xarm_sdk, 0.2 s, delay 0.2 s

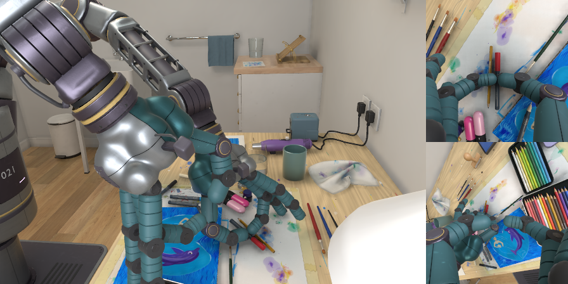R 897 -404 189, 50 23 -83, -51 -70 -50, 26, tips 0 -28 208, 37 165 206, 0 26 211, -37 161 210. L 958 -235 10, 39 -20 -90, -76 -62 -20, 2, tips 0 17 208, 37 -124 232, 0 -13 211, -37 -125 232. Camera 971 -868 514, -13 91 -38, 99 12 -4
right.set_servo_cartesian([896.6, -403.7, 189.5, -149.0, -13.3, -44.0])
right.set_gripper_position(108)
right.move_thumb(0.0, -28.1, 207.7)
right.move_index(36.8, 164.6, 206.3)
right.move_middle(0.0, 25.7, 210.9)
right.move_ring(-36.8, 160.6, 209.9)
left.set_servo_cartesian([958.0, -235.1, 10.5, -167.5, -23.0, -56.0])
left.set_gripper_position(6)
left.move_thumb(0.0, 16.9, 208.1)
left.move_index(36.8, -124.5, 231.8)
left.move_middle(0.0, -13.0, 211.3)
left.move_ring(-36.8, -124.6, 231.6)

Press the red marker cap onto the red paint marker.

right.set_servo_cartesian([897.0, -403.6, 189.1, -149.1, -13.3, -43.9])
right.set_gripper_position(106)
right.move_thumb(0.0, -28.0, 207.7)
right.move_index(36.9, 164.1, 206.9)
right.move_middle(0.0, 25.8, 210.8)
right.move_ring(-36.9, 165.1, 205.6)
left.set_servo_cartesian([958.2, -234.8, 8.1, -167.1, -23.3, -56.1])
left.set_gripper_position(1)
left.move_thumb(0.0, 5.8, 201.1)
left.move_index(36.9, -123.5, 232.8)
left.move_middle(0.0, 4.1, 201.3)
left.move_ring(-36.9, -124.1, 231.9)
